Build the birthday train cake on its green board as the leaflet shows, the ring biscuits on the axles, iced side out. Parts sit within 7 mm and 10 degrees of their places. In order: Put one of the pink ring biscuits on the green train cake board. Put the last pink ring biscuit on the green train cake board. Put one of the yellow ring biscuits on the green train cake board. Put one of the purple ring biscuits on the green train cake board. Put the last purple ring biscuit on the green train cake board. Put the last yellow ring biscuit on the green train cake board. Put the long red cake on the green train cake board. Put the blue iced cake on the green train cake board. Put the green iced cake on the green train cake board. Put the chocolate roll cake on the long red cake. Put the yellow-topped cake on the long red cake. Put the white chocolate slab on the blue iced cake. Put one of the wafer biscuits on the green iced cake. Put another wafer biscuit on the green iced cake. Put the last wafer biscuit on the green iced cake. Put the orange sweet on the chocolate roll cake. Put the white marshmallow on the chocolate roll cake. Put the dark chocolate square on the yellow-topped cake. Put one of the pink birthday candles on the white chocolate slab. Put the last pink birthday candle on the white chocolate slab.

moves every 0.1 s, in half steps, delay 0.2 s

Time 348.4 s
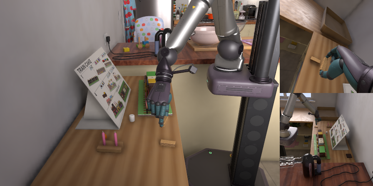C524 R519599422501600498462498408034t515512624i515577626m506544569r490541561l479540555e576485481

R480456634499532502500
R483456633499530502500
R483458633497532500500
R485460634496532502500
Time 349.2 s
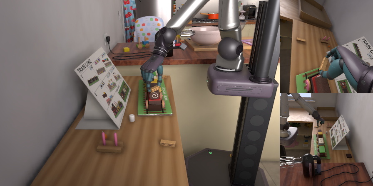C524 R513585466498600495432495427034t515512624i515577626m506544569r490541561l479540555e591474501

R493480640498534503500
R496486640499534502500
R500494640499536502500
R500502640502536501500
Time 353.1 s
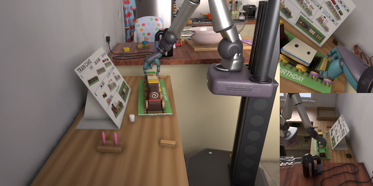C524 R515600551498600500400498501034t515512624i515577626m506544569r490541561l479540555e577478514

Rt500502500i500498500
Rt500499500i500501500
Rt500498500i500503500
Rt500496500i500504500
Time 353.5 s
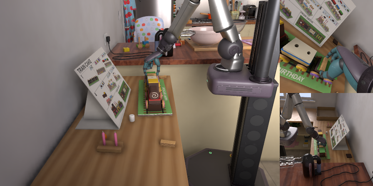C524 R515600551498600500400498502034t515511624i515577626m506544569r490541561l479540555e577478514

Rt500494500i500509500m500500502r500500501l500500501
Rt500497500i500507500m500500503r500500502l500500502
Rt500500501i500504500m500500504
Rm500500503r499500502l500500502
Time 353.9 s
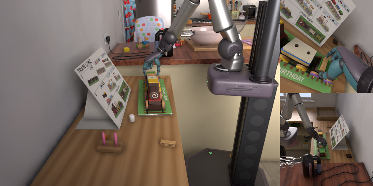C524 R515600551498600500400498502043t515506624i515584626m506544570r491541562l479540556e577478514

R501490498t500495500i500506500m500500502r499500502
R502468494
R504448478500502503500m500500501r500500502l500499501
R506442443501504506500
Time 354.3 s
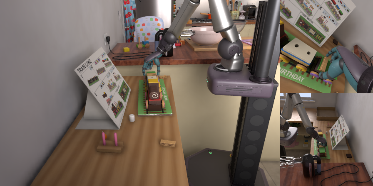C524 R515599550498600500400498502047t515504625i515589626m506544573r490541564l478540558e577478514

R508446407500506507500r500499501
R507456377499506509500l501500501
R508462365499506509500
R509470361498506506500
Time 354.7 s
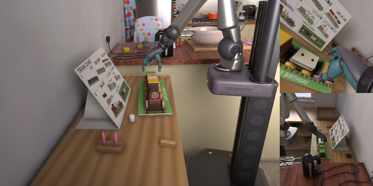C524 R515590540495600500400495504051t515502624i515592626m506544574r490540566l478539559e590473511

R509472361498506506500
R508478358498504503500
R507482357498504503500
R507490357497504500500
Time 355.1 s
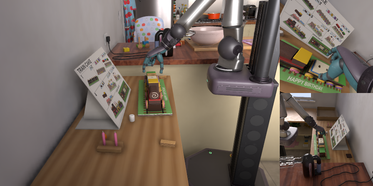C524 R515585517491600500401491507051t515501624i515592626m506544574r490540566l479539560e605471511

R504498357497504498500
R504510357498506496500
R504520357499506494500
R505528359500506493500
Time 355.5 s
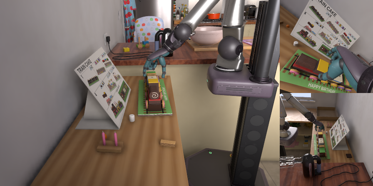C524 R515584494491600499401491510051t515501624i515592626m506544574r490540566l479539560e607471511

R506534361500506493500
R509540364500506493500
R511546365499506494500
R515548366499508494500
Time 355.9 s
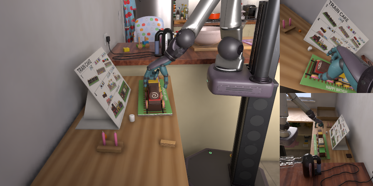C524 R516588473495600500401495513051t515501624i515592626m506544574r490540566l479539560e598472503

R517550367499508494500
R520552366501508496500
R520554369500508497500
R522554370500508497500
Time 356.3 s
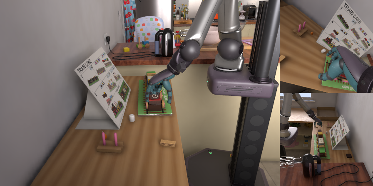C524 R518597447499600500402499518051t515501624i515592626m506544574r490540566l479539560e587477489

R522554373498508499500
R523554379498508499500
R521550395500508500500
R518540417
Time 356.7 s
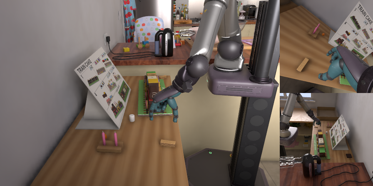C524 R521606426500600500403500523051t515501624i515592626m506544574r490540566l479539560e580486474

R514528443499504502500
R507514470
hold
R501500498
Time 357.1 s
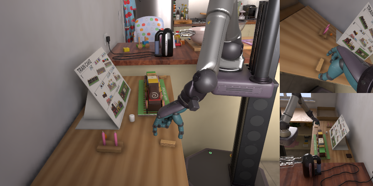C524 R523612412500600500403500526051t515501624i515592626m506544574r490540566l479539560e578495462

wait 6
R500496503
hold
hold
R500498503
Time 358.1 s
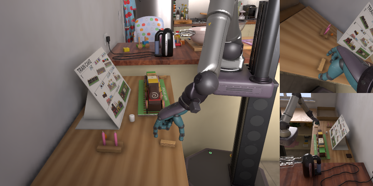C524 R523613411500600500404500526051t515501624i515592626m506544574r490540566l479539560e578496461

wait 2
R500510503t500506500i500496500
R500522503
R502532501
R502534501t500505500i500497500
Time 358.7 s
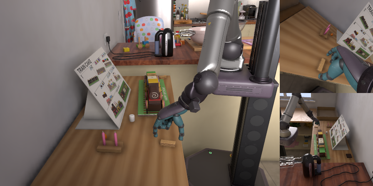C524 R523613411500600500404500526050t515503624i515591626m506544574r490540566l479539560e578496461

R502524501t500505500i500496500
R502512501500500500500
Rt500504500i500496500
Rt500503500i500496500
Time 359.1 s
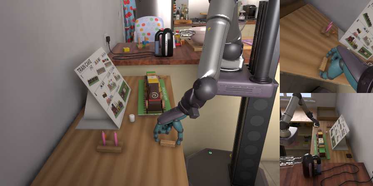C524 R523618411500600500404500526040t515510624i515586626m506544574r490540566l479539560e577499458

Rt500503500i500496500
Rt500503500i500496500
Rt500503500i500495500
Rt500501500i500498500
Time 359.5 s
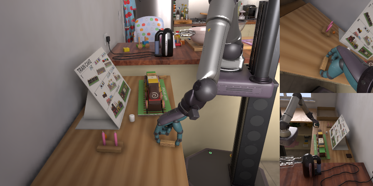C524 R523619411500600500404500526034t515514624i515581626m506544574r490540566l479539560e577500458

Rt501503500i501497500m500500498r500500498l500500498
Rt501505500i501496500m500500497r500500497
Rm500500497l500500497
Ri500495499m500500497r500500497
R499486512m500500497r500501498l500501498
R496462526499496502500r500501498
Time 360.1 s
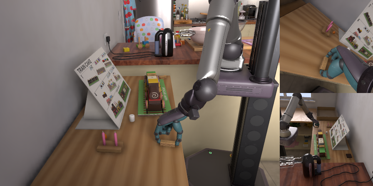C524 R523619411500600500404500526032t515514625i515580626m506544571r490540564l479539557e577500458

R489438553499494502500
R481424582499492504500
R474422605500492503500
R473426616500492503500
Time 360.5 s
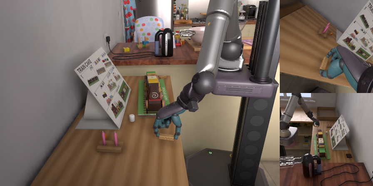C524 R522613416499600500403499524032t515514625i515579625m506544569r490541561l478540556e578495462

R474430622500492503500
R476434626499494504500
R477436629499494504500
R477438629499494504500
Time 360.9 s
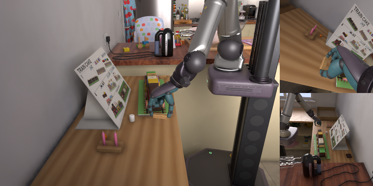C524 R517601435497600499402497520032t515514625i515579625m506544569r490541561l478540556e582484477

R478440630501492506500
R480444631500494507500
R480448634501494508500
R482454635501494508500
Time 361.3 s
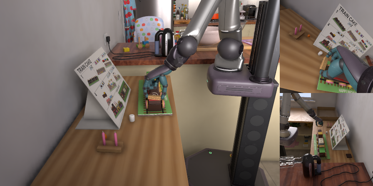C524 R514592454495600499401495517032t515514625i515579625m506544569r490541561l478540556e590476492

R485460637501494508500
R488466639500496507500
R492474642501496506500
R493482643501496506500
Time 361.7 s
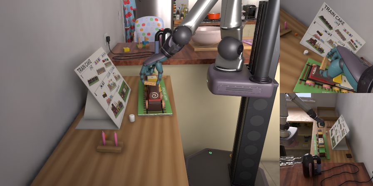C524 R510583479490599499401490512032t515514625i515579625m506544569r490541561l478540556e599472504

R496492643502496504500t499505499l501500499
R501500643503496502500
R503508643503496500500
R506514642504496498500
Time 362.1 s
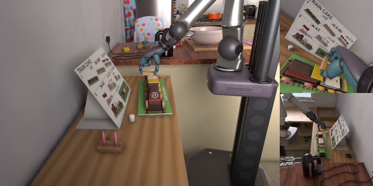C524 R509580502487599499401487510032t515514624i515579625m506544569r490541561l479540555e605471510

R508518643502496497500
R511520643503496495500
R513524643502496494500e434508497
R516530639501494491500
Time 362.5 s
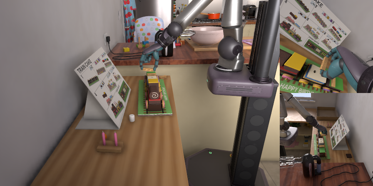C524 R510583526488599501401488507032t514514624i515579625m506544569r490541561l479540555e603471511

R516538632501494491500
R517548620501494488500
R516554595499494487500
R512552565498494489500
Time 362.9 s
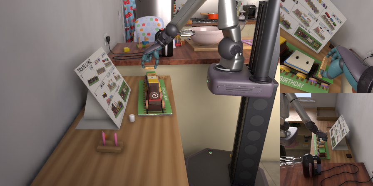C524 R513588548493600501400493504032t514514624i515579625m506544569r490541561l479540555e591473511

R508542537499496492500
hold
R504510505t501504500i500496500
hold
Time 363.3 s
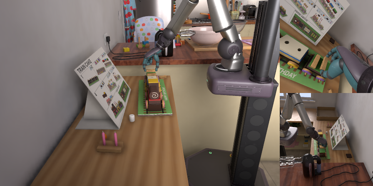C524 R515597559499600500400499501032t514514624i515579625m506544569r490541561l479540555e576478515

R502500501500500500500
R502498501
hold
hold
hold
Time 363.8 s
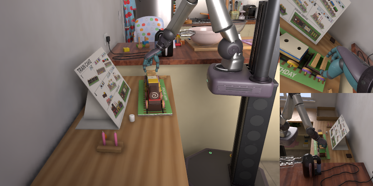C524 R515597559500600500400500501032t515514624i515580625m506544569r490541561l479540555e574479516

hold
hold
hold
R504500498
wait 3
R504502501
R506508499498500499500
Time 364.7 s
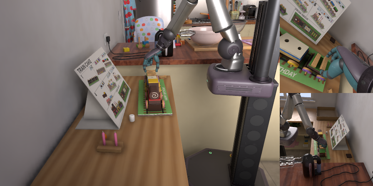C524 R515597559500600500400500501032t515514624i515580625m506544569r490541561l479540555e575479516

R506512499
R504514501
R503512500
hold
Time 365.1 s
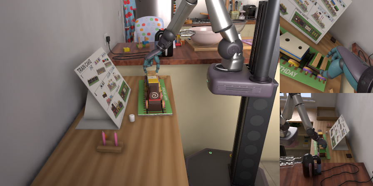C524 R515599559501600499400501501032t515514624i515580625m506544569r490541561l479540555e574479516

R503502500
hold
hold
Rt500502500i500498500
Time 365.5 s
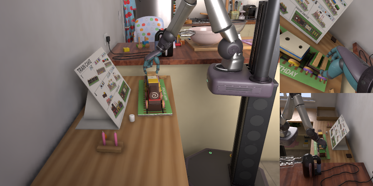C524 R515600559501600499400501501032t515514624i515580625m506544569r490541561l479540555e572480516

Rt499500500i500499500
Rt500498500i500502500
Rt500496500i500504500
Rt500494500i500506500m500500501r500500501l500500501
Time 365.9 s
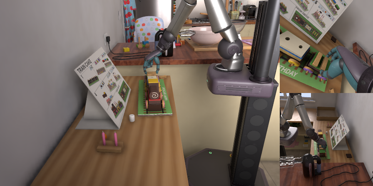C524 R515600559501600499400501501033t515514624i515580625m506544569r490541561l479540555e572480516

Ri500504500m500500503r500500502l500499502
Rm500500504r500499503l500498503
Rt500499500m500500504r500499503
R502490501t500494500i500507500r500500502l500500502
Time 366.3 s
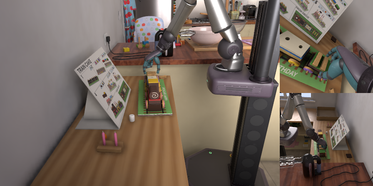C524 R515600559501600499400501501042t515508624i515586625m506544571r490541562l478540556e572480516

R502468504502498501500r500500502
R505450513504492505500m500500501l501500501
R515446538510482507500r500500501
R524460562513474509500
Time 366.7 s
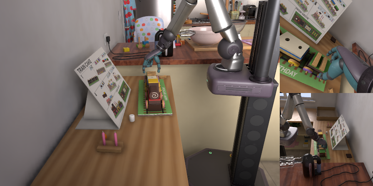C524 R515597559500600500400500500050t514503624i515592625m506544574r490540565l478539559e574479516

R533482578516470509500
R538504581517470507500
R540520578518470506500
R544530573518470506500
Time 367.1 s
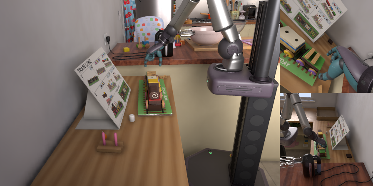C524 R518592567496600506401497488051t515502624i515592625m506544574r490540566l479539559e577477518

R545538567516470504500
R546544560516470504500
R544552551515470503500
R543558546515470503500
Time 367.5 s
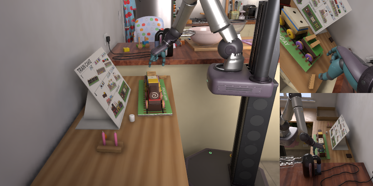C524 R526597581491598516405496469051t515502624i515592625m506544574r490540566l479539559e572481527

R544564539516470502500
R541562532515472503500
R534554522513476502500
R522540514509482501500
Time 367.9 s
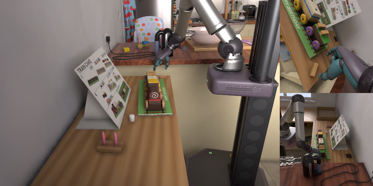C524 R533606589486597522412498452051t515502624i515592625m506544574r490540566l479539559e565487537

R513524507
R506510502502494501500
hold
hold
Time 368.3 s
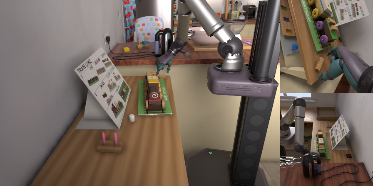C524 R536613592483595525417500444051t515502624i515592625m506544574r490540566l479539559e562493544

hold
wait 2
R503510500501500498500t500505500i500495500
R504522498
R502532497t500505500i500495500
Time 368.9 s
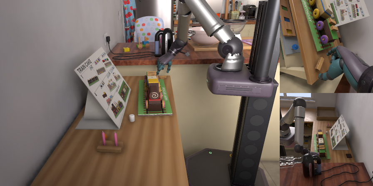C524 R536613592482595525418500443051t515502624i515592625m506544574r490540566l479539559e562493545

R501532498t500504500i500495500
R501522498t500504500i500495500
Rt500504500i500495500
Rt500504500i500495500
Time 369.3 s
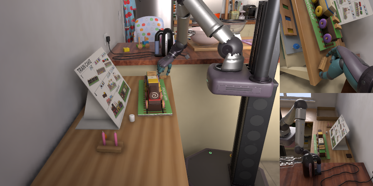C524 R536618591483595525418500443041t515508624i515585625m506544574r490540566l479539559e560495547

Rt500504500i500495500
Ri500495500
Rt500499500i500499500
Rt501503500i501496500m500500499r500501499
Rt501504500m500500497r500500498l500501498
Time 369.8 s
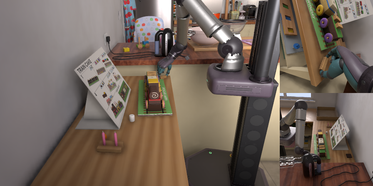C524 R536619591483595525418500443035t514512624i515579625m506544574r490540566l479539559e559496548

Rt501505500i501496500r500500497l500500498
Rt500505500i500495500m500500497r500500497l500500498
Rm500500497l500501498
Rr500501498l500501498
R497486498500506500500
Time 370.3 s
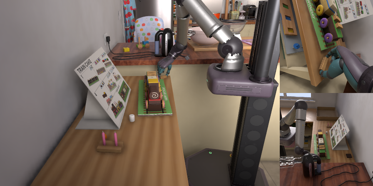C524 R536619591483595525418500443033t515513625i515578626m506544571r490540563l479539557e559496548

R486458495500514503500
R470430483502526504500
R453410469503536507500
R443404452503544507500
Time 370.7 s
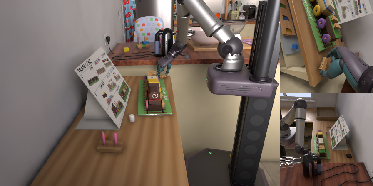C524 R535615591484595526415500447033t515513625i515578626m506544569r490541561l479540555e560495546

R439408441503544507500
R443418435501542506500
R447432430501538506500
R452454426499538504500
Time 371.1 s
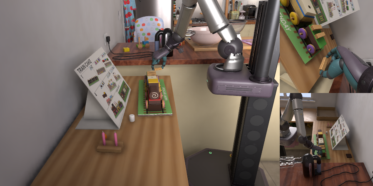C524 R525600584487594531405498468033t515513625i515578626m506544569r490541561l479540555e570483530

R456480424497536498500
R467506432495534494500
R476522451496528492500
R488526469496520495500
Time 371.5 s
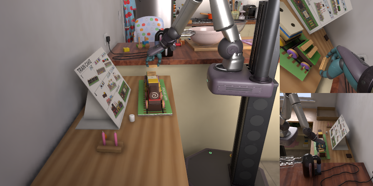C524 R517593572493594533401497489033t515513625i515578626m506544569r490541561l479540555e580476518

R495518487498510496500
hold
hold
hold
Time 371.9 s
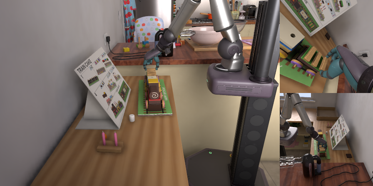C524 R515597567500595531400500500033t515513625i515578626m506544569r490541561l479540555e579477515

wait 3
R502504501497500500500
R502508501496500499500
R502510501e486508499
R503510502
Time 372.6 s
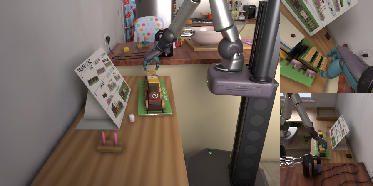C524 R515598567500595531400500500033t515513625i515578626m506544569r490541561l479540555e578477515

hold
R503504500
hold
hold
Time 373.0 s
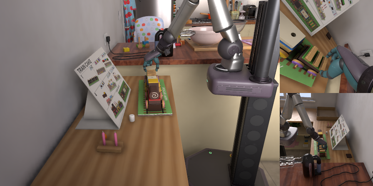C524 R515599567501596529400500500033t515513625i515578626m506544569r490541561l479540555e576478515

hold
hold
hold
Rt500503500i500498500
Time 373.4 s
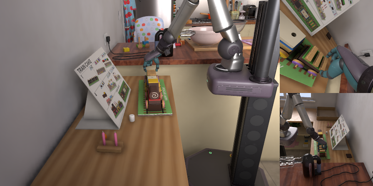C524 R515599567501596529400500500033t515513625i515578626m506544569r490541561l479540555e576478515

R502498501497500500500t499500500i500499500
Rt500498500i500502500
R502496501t500496500i500504500
R503480500t500494500i500509500m500500501r500500501l500500501
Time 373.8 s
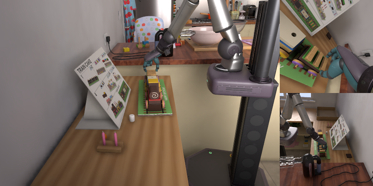C524 R515599567501596529400501500034t514512625i515578626m506544569r490541561l479540555e576478515

R503462500t500496500i500507500m500500503r500500502l500500502
R502462501502500501500t500499500i500503500m500500504r500499503
R502476501t501501500m500500504r500500502l500500502
Rr500500502
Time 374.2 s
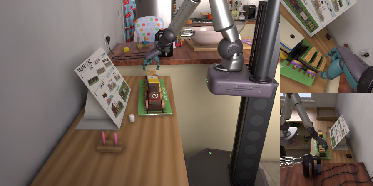C524 R515596567500596528400500500043t514507625i515586626m506544571r490541563l478540557e579477516

Rr500500502l500500501
Rl500500501
hold
Rl501499501
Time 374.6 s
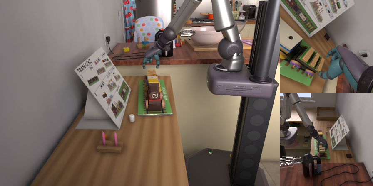C524 R515594567500596529400500500042t515508625i515586626m506544574r490540565l478540558e582476516

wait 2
Rt500496500i502505500m500500508
Rt500490500i505512500m499508528
Rt500484499i506514500m499534546
Rt500484498i506511499m500557540
Ri505508498m501546522
